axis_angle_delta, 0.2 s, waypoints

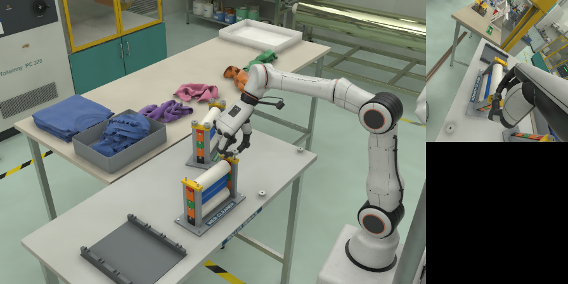R 575 57 204, 0 -3 -100, 39 92 -3, 9, tips 24 44 154, 25 85 157, 9 64 89, -14 61 79, -31 59 72. Base. Camera -47 1205 1103, 44 -71 -54, -85 -53 0

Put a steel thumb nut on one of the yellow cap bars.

position: 0.1 0.0 -0.3; rotation: 0.77 -0.63 0.12 0.5; gripper: 0.0; thumb: 0.1 0.6 -0.2; index: 0.1 -0.6 -0.2; middle: 0.0 -0.1 0.1; ring: 0.0 0.0 0.0; little: 0.1 0.0 0.0
base: 0.0 0.0 0.0
